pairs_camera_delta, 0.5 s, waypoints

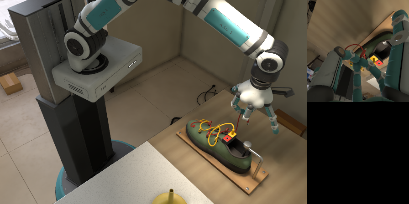R 312 40 905, -2 64 77, -88 36 -32, 0, tips 0 -8 135, 102 -33 138, 5 6 136, -6 5 135, -102 -33 138. Base. Camera 825, 0 -73 -69

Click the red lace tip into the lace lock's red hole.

position x=-47 y=-1 z=-41 rotation rx=+4.2 ry=+12.8 rz=+15.7 thumb thumb_x=+0 thumb_y=+5 thumb_z=-4 index index_x=+0 index_y=+0 index_z=+0 middle middle_x=-4 middle_y=-4 middle_z=-4 ring ring_x=+5 ring_y=-3 ring_z=-3 little little_x=+0 little_y=+0 little_z=+0 | base forward=+0 left=+0 turn_left=+0.0
